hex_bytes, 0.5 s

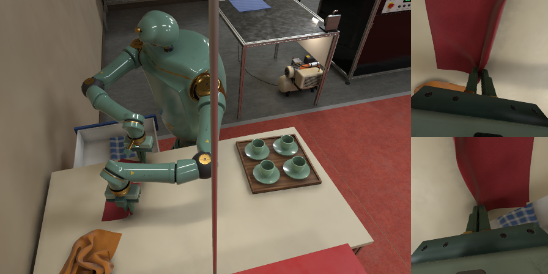R -292 931 838, 0 100 0, -100 0 7, 2. L -306 930 595, 1 100 1, 100 -1 -4, 10. Base. Camera 1774, -2 69 72, 100 2 0

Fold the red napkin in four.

80179286D800800800F3E7FF874866800800800F23800800800
